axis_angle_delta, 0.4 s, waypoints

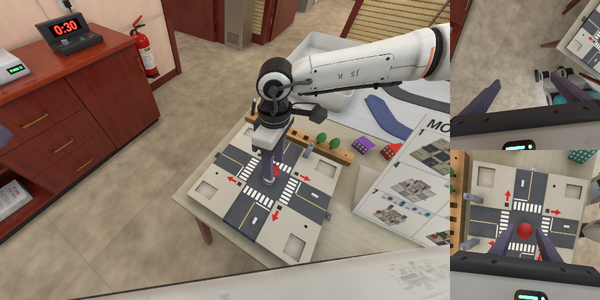R 401 -180 899, -13 -16 -98, -75 66 0, 56. L 341 334 1163, 0 0 -100, 0 -100 0, 128. Base. Camera 144 -9 1344, 60 -8 -80, -13 -99 0

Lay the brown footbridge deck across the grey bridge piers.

right position: -3.9 -4.5 3.2; rotation: -0.63 0.65 -0.42 0.2
left position: 0.0 0.0 0.0
base: 0.0 0.0 0.0
